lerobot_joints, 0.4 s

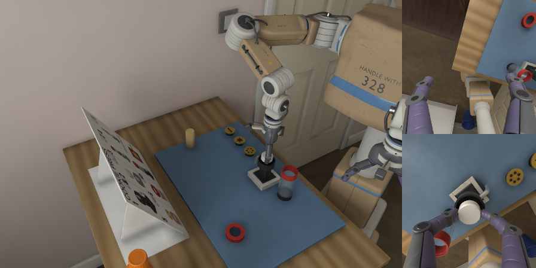R joints 102 40 -123 123 -64 -6 -40, 308 -277 141, 0 0 -100, -87 -49 0, 36, tips 0 -25 145, 0 27 146. L joints 127 -5 -124 76 -62 44 -99, 427 78 328, 0 0 -100, 0 -100 0, 126, tips 0 75 146, 0 -74 147. Torso joints 743. Base. Camera 1100 98 978, -57 -50 -65, -64 76 -2
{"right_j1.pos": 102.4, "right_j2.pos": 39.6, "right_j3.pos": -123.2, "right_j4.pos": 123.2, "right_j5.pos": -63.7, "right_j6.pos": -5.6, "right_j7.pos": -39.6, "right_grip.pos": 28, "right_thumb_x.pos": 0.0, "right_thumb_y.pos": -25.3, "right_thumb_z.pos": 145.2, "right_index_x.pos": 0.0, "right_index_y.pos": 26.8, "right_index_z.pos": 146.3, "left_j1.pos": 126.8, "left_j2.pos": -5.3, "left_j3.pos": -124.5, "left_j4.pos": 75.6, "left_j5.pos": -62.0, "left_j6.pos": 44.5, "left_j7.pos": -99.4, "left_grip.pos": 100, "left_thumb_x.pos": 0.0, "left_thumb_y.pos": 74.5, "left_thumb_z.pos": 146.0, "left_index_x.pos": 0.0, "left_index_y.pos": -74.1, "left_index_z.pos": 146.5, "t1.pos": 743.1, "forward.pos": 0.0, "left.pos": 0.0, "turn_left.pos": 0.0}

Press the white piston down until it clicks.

{"right_j1.pos": 103.6, "right_j2.pos": 40.0, "right_j3.pos": -122.7, "right_j4.pos": 124.0, "right_j5.pos": -64.4, "right_j6.pos": -4.6, "right_j7.pos": -39.5, "right_grip.pos": 53, "right_thumb_x.pos": 0.0, "right_thumb_y.pos": -42.4, "right_thumb_z.pos": 145.9, "right_index_x.pos": 0.0, "right_index_y.pos": 43.8, "right_index_z.pos": 146.5, "left_j1.pos": 126.8, "left_j2.pos": -5.3, "left_j3.pos": -124.5, "left_j4.pos": 75.6, "left_j5.pos": -62.0, "left_j6.pos": 44.5, "left_j7.pos": -99.4, "left_grip.pos": 100, "left_thumb_x.pos": 0.0, "left_thumb_y.pos": 74.5, "left_thumb_z.pos": 146.0, "left_index_x.pos": 0.0, "left_index_y.pos": -74.1, "left_index_z.pos": 146.5, "t1.pos": 743.1, "forward.pos": 0.0, "left.pos": 0.0, "turn_left.pos": 0.0}
